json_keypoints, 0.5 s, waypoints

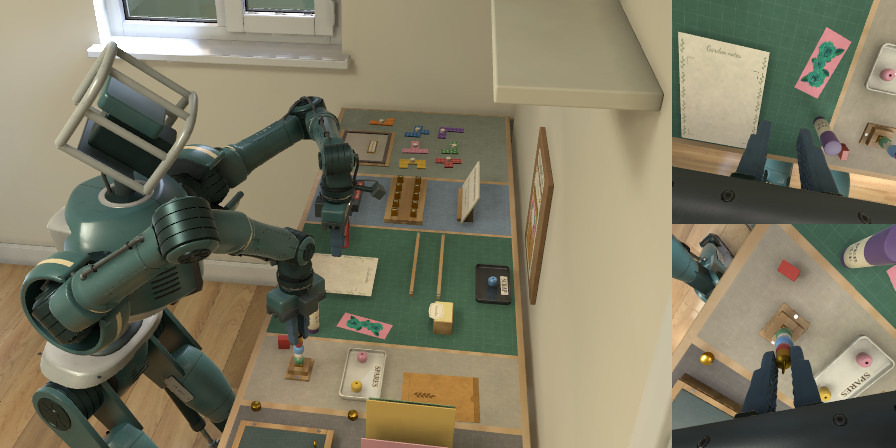R 347 38 96, 0 0 -100, 42 91 0, 15. L 348 256 167, 0 0 -100, 19 -98 0, 27. Base. Camera 853 -1018 1104, -31 78 -54, 93 36 -2
{"right": {"points": [347.4, 38.2, 216.3, 339.8, 22.3, 96.4, 354.4, 53.6, 96.3]}, "left": {"points": [347.8, 255.6, 286.5, 352.2, 232.4, 166.5, 343.1, 278.6, 166.5]}, "base": [0.0, 0.0, 0.000]}

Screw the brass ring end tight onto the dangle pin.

{"right": {"points": [347.2, 38.7, 217.2, 324.9, 28.1, 97.2, 370.2, 48.2, 97.2]}, "left": {"points": [347.7, 255.8, 286.5, 352.1, 232.6, 166.5, 343.0, 278.8, 166.5]}, "base": [-0.1, 0.0, 0.000]}
